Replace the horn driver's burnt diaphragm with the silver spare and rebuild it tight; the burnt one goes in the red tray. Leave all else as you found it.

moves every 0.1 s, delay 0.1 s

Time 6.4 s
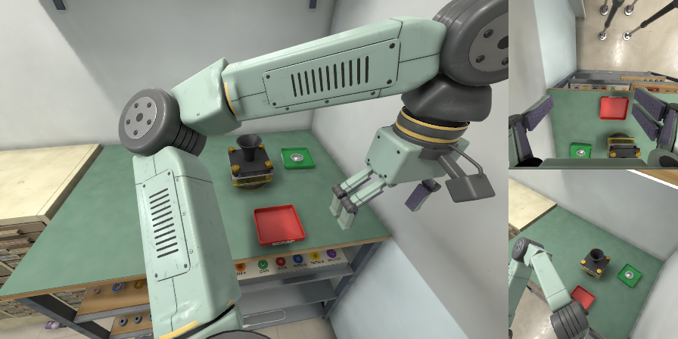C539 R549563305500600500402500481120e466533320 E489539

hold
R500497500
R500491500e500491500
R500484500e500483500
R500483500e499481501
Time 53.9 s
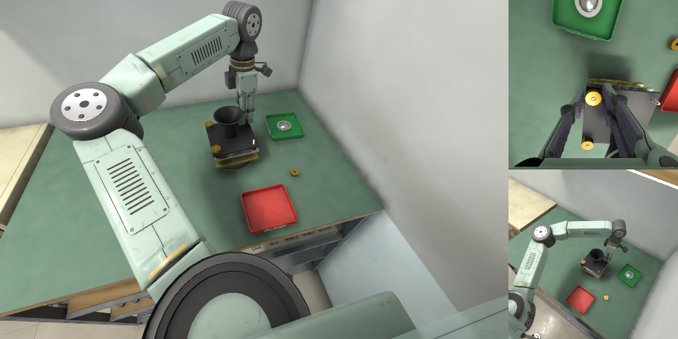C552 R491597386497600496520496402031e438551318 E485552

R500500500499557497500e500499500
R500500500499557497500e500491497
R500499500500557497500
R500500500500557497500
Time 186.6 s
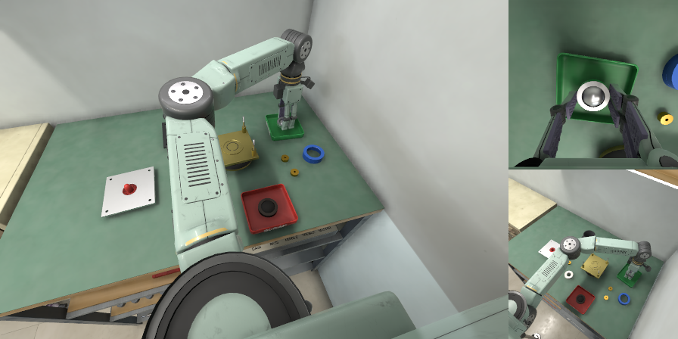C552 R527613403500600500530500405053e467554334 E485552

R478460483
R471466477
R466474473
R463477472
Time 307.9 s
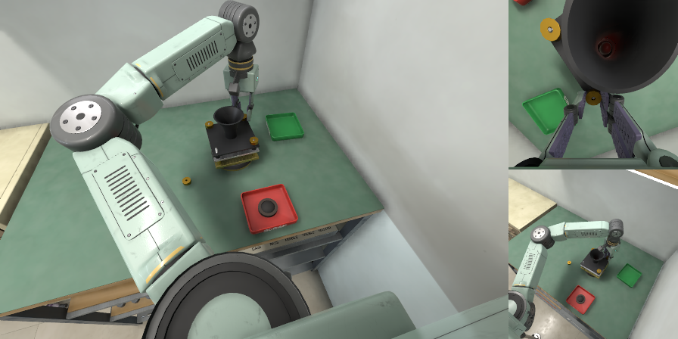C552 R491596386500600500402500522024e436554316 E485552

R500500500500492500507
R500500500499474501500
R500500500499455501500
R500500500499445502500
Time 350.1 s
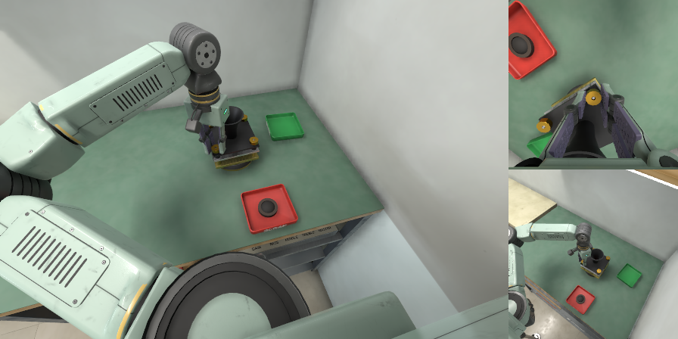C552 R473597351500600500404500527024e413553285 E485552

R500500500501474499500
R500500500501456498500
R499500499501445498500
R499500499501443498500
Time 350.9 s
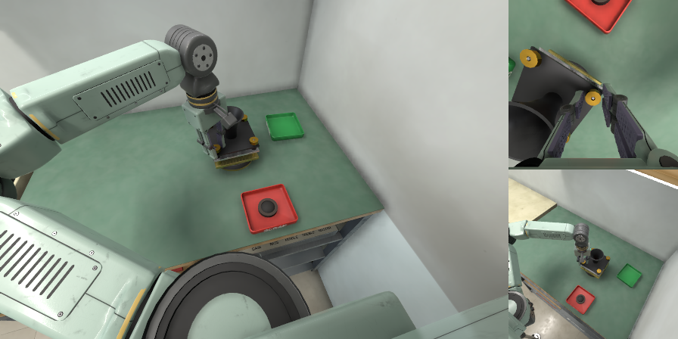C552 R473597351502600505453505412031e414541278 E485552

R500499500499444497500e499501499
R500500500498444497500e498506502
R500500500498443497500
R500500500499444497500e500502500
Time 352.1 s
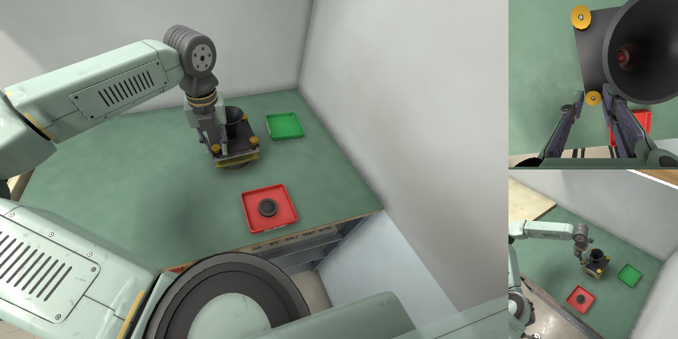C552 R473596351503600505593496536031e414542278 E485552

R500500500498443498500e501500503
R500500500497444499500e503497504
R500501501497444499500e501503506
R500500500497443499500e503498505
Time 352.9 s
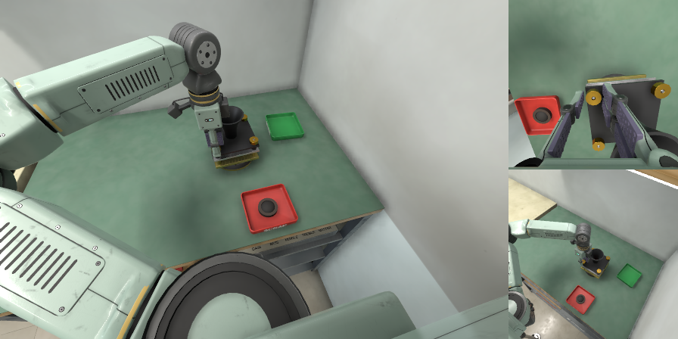C552 R473596351500600501469499595027e416540281 E485552

R499500499500517500500
R499500500500543500500
R499500500500555500500e494523507
R499500500500558500500
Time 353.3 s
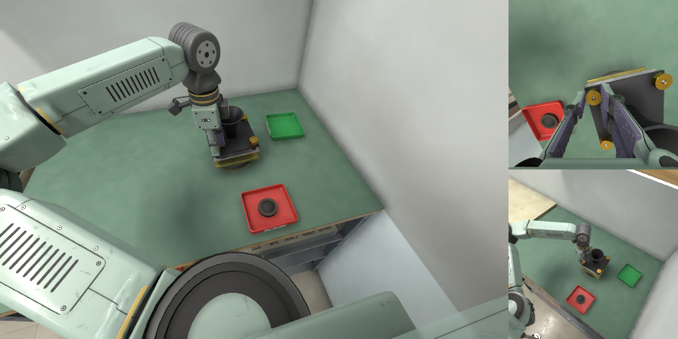C552 R473596351500600500516500599024e414545282 E485552

R499500500500557500500
R499500500500558500500
R500500500500558500500e500502501
R500500500500558500500
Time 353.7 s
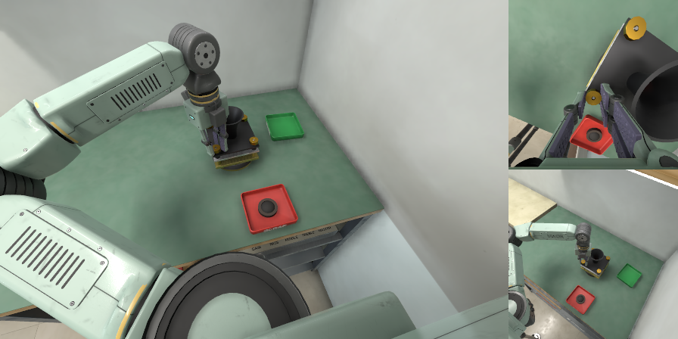C552 R473597351500600500583500557024e414551284 E485552

R500500500500558500500e500496498
R500500500500558500500
R500500500501557500500e500503501
R500500501501557500500e500498499
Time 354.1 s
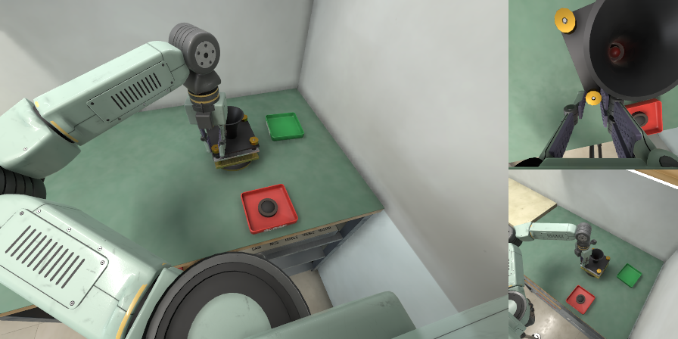C552 R473597351500600500597500477024e414552285 E485552

R500500501500557500500
R500500501500557500500e501496499
R500500500500558500500
R501500500500557500500e500502501
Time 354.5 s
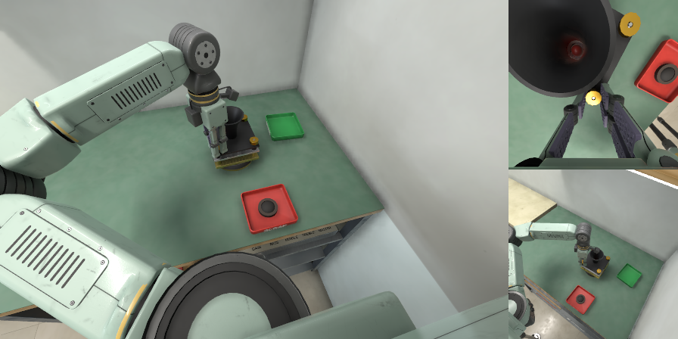C552 R473596351500600500550500413024e414551285 E485552

R501500500500558500500e500498500
R501500500501559500500
R501500500501559500500e500496498
R501500500500557500500
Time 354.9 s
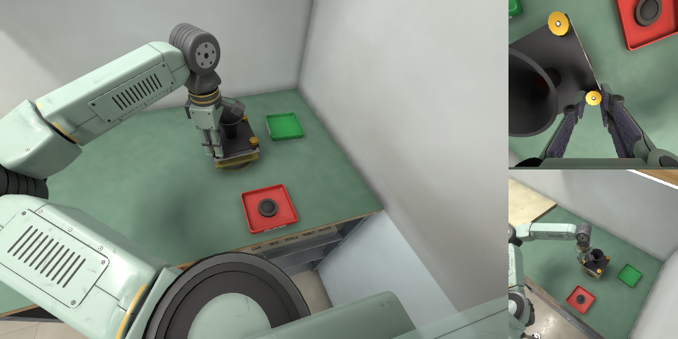C552 R473597351500600500469500405024e414551285 E485552

R501500500500557500500e500502501
R501500499500557500500e500499499
R500500499500558500500e500500499
R500500499500557500500e500497498
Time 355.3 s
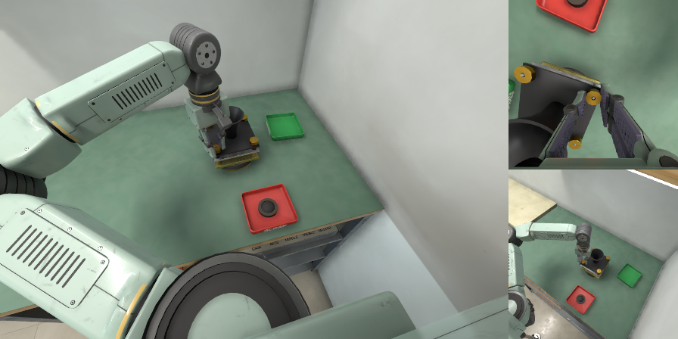C552 R473597351500600500410500457024e414551285 E485552

R500500499500558500500e500500500
R500500499500553500500
R500500499500535500500
R500500499500514500500
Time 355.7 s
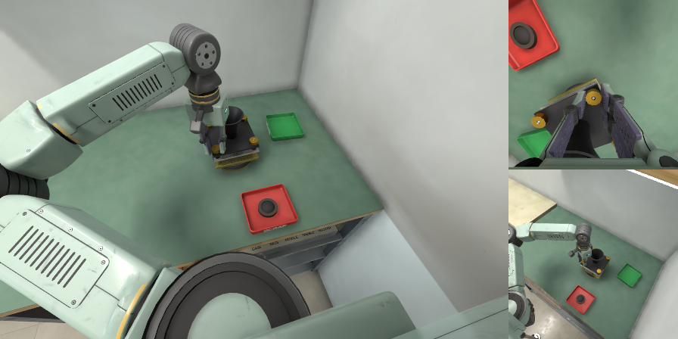C552 R473597351500600500403500525024e413553285 E485552

hold
hold
R500500499500497500510
R500500499500491500507
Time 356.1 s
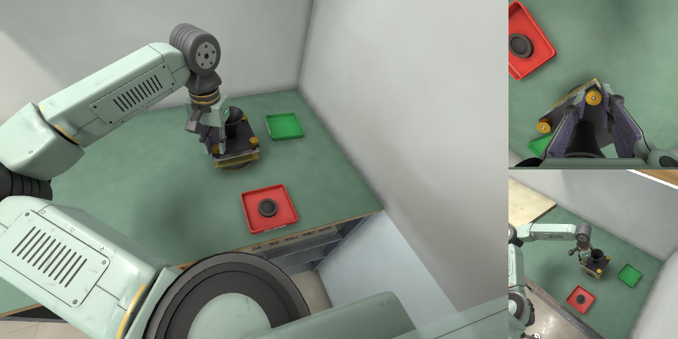C552 R473597351500600500404500527024e413553285 E485552

R500500500501473499500
R500500500501455499500
R499500500501445498500
R499500500502444498500e501481488
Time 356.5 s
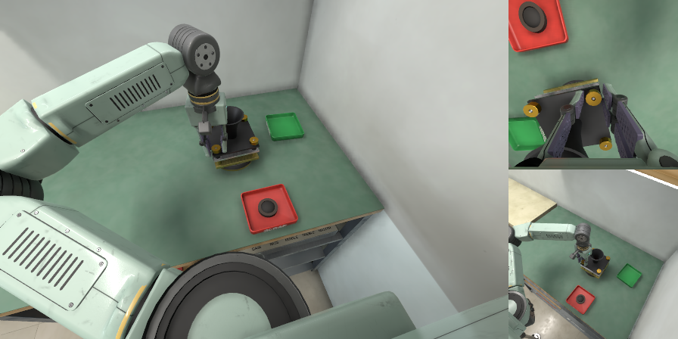C552 R473597351501600502404501473031e413549283 E485552

R500500500502444497500
R500499499501444497500
R500499500500444497500e501490494
R500500500499442497500e501496498
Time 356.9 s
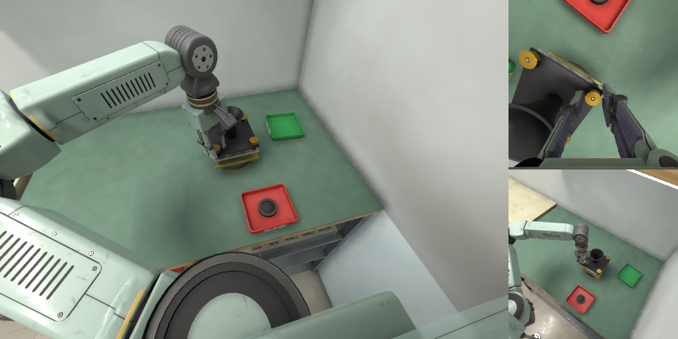C552 R473597351502600505453505412031e414542279 E485552

R500500500499444497500e501496498
R500500500499444497500e499501499
R500500500499443497500
R500500500499444497500e500502501
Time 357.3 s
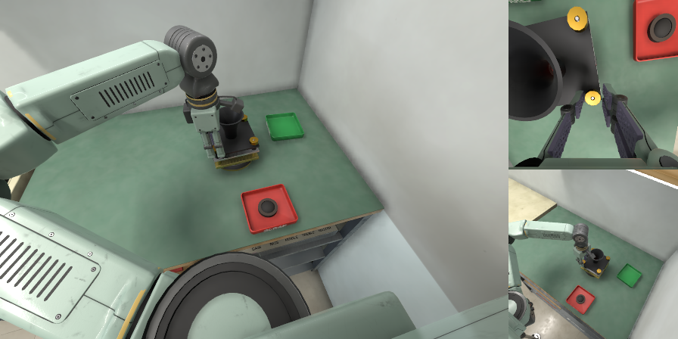C552 R473597351503600505531504405031e414542278 E485552

R499500500499443497500e500500499
R500500500499443497500e498508502
R500500500498443497500
R501500500498443497500e500500501
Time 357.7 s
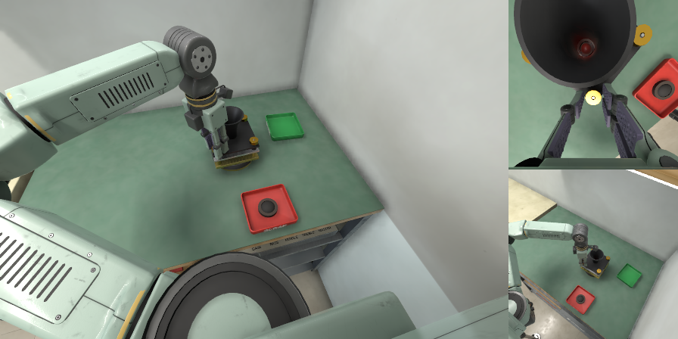C552 R473597351503600505590500457031e414542278 E485552

R500500500498443498500e500499500
R500500500499444498500e501498500
R500500501499444498500e500500500
R500500500499443497500e500500500
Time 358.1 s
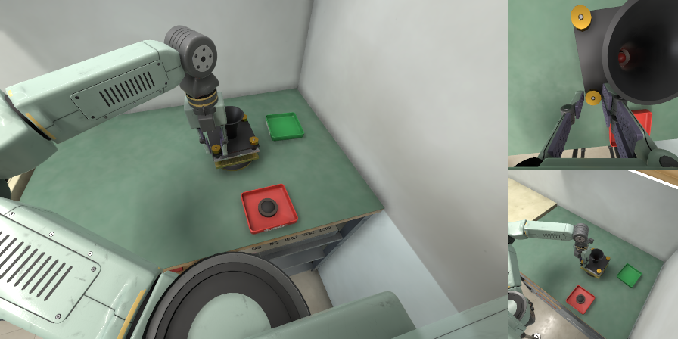C552 R473597351502600505593496536031e414542278 E485552

R500500500498444498500e500503503
R499500500497442498500
R500500501497443499500e502500505
R500500500497444500500e502497504
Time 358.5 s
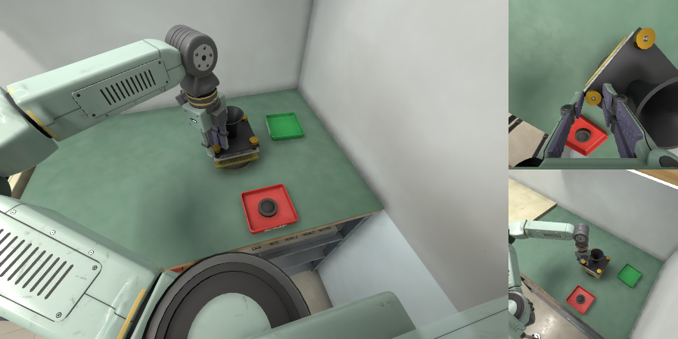C552 R473597351501600503538497592031e415541279 E485552

R501501500497443500500e502500506
R500500500498447500484e502499504
R501500499499463500500
R500500500499486500500
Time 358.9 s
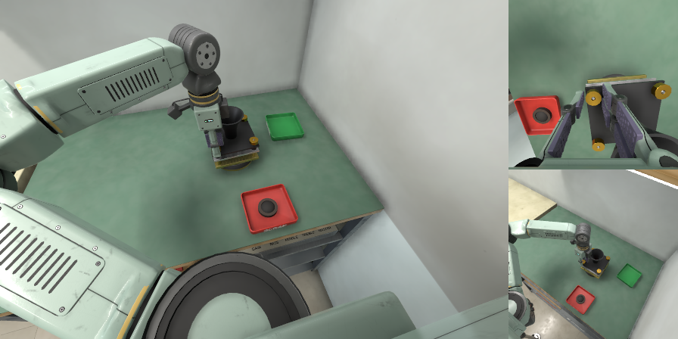C552 R473597351500600500469500595025e416540281 E485552

R500500500500518500500
R500500500500543500500
R500500500500556500500
R500500500500557500500e495523507
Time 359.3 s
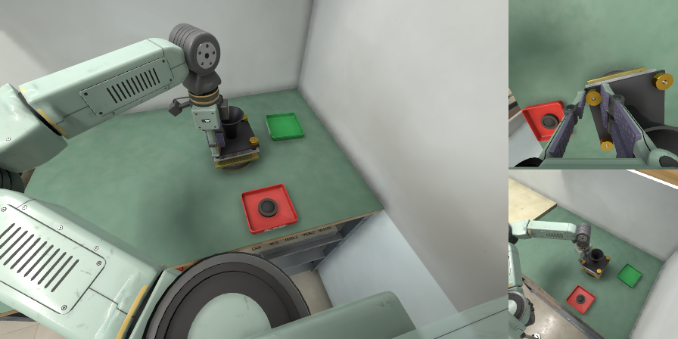C552 R473597351500600500505500600024e415543282 E485552

R500500500500557500500
R500500500500557500500
R500500500500557500500e500502501
R500500500500557500500
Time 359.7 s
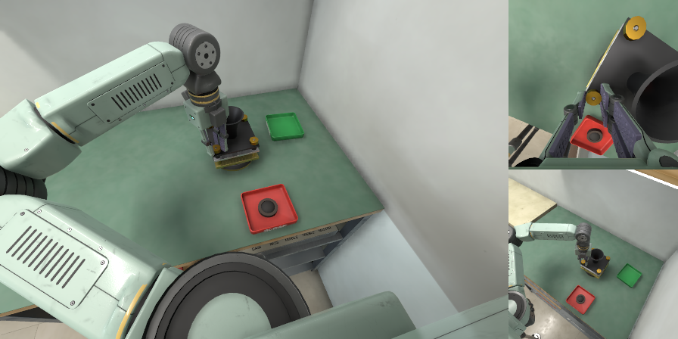C552 R473597351500600500577500564024e414551284 E485552

R500500500500557500500e500496498
R500500500500558500500e500498499
R500500500500558500500e500502501
R500500500500559500500e500500500
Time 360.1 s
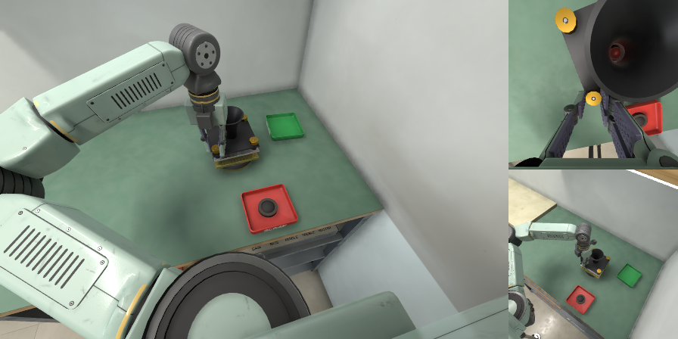C552 R473597351500600500599500488024e414550284 E485552

R500500500500557500500
R500500500500558500500e500496498
R500500500500558500500
R500500500500557500500e500502501
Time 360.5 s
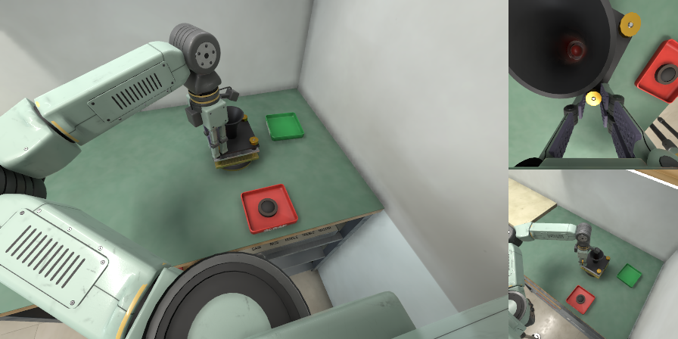C552 R473597351500600500558500419024e414551285 E485552

R500500500500558500500e500498499
R500500500500558500500
R500500500500557500500e500497498
R500500500500557500500e500498499
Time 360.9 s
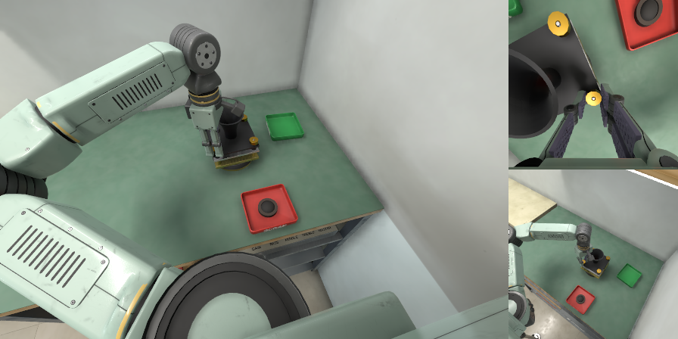C552 R473597351500600500470500405024e414551285 E485552

R500500500500558500500e499502500
R500500500500557500500e499500499
R500500500500558500500
R500500499500558500500e500497498
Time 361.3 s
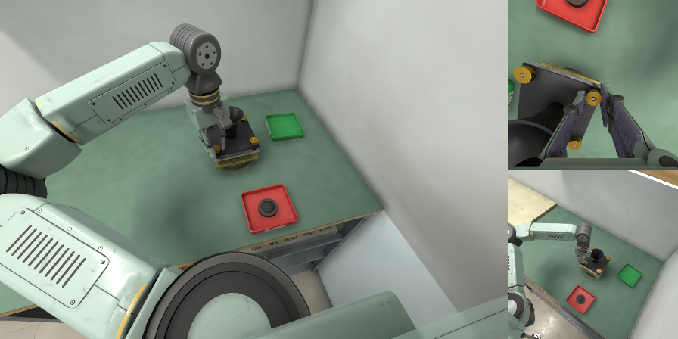C552 R473597351500600500414500448024e414551285 E485552

R500500499500557500500e500497498
R500500499500555500500
R500500500500534500500
R500500500500513500500
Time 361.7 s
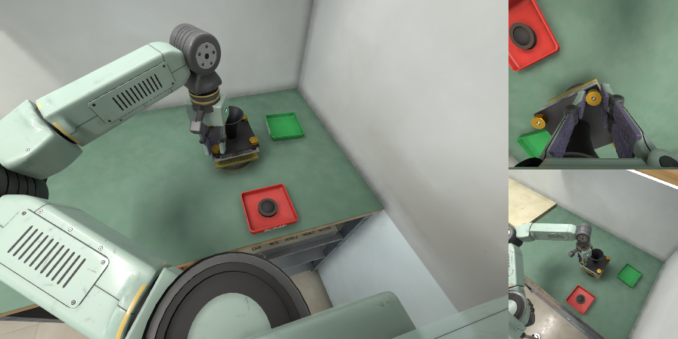C552 R473597351500600500403500523024e414552285 E485552

hold
hold
R500500500500498500510
R500500500500492500507
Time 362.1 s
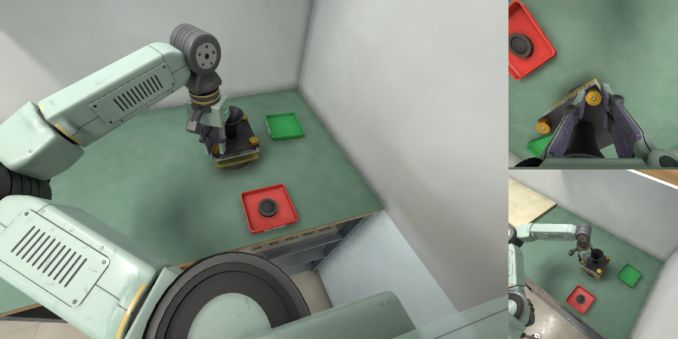C552 R473597351500600500404500527025e413553285 E485552

R500500500501474499500
R500499500502456499500
R499499499502446498500
R499500499501443497500
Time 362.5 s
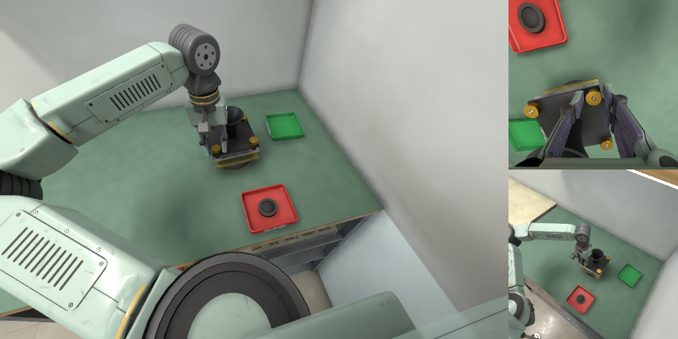C552 R473597351501600502404501473031e413549282 E485552

R500500500501444497500
R500500500501442497500e503478488
R500500500500444497500e502488493
R500500500499444497500e500497497
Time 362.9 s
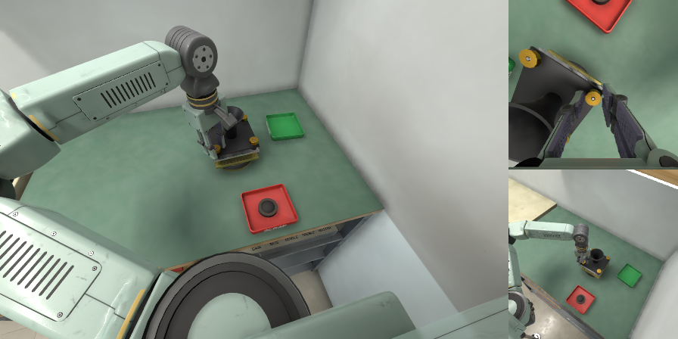C552 R473597351502600505452505412031e414542278 E485552

R500500501499443497500e500498499
R500500500499443497500e499502500
R500500500499443497500
R500500500499443497500e500502500
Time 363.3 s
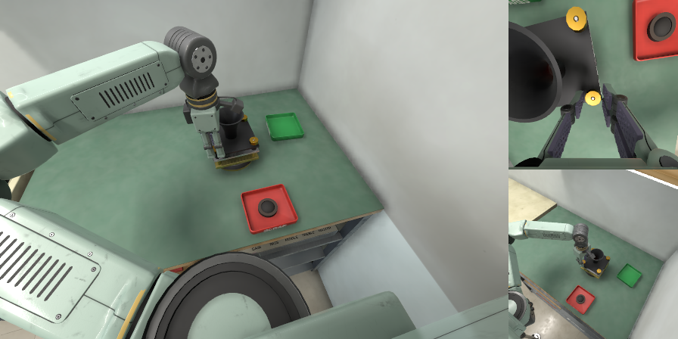C552 R473597351503600505532504405031e414542278 E485552

R500499500498444498500e500499500
R500500500498444497500e499506503
R500500500499444497500e500500500
R500501500499444497500e500501500
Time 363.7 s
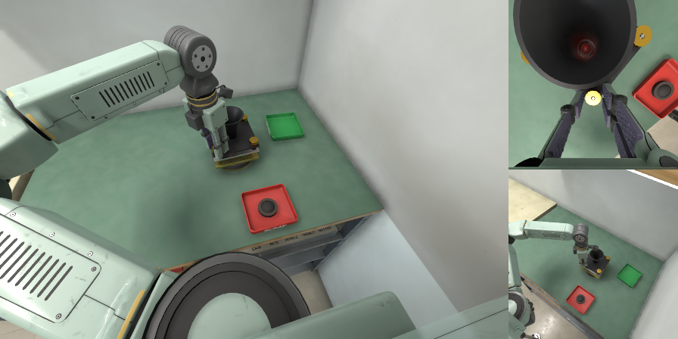C552 R473597351503600505591499457031e414542278 E485552

R500500500498444498500e500498500
R500500500498443498500e501497500
R500500500499443498500e500500500
R500500500499444497500e500501500
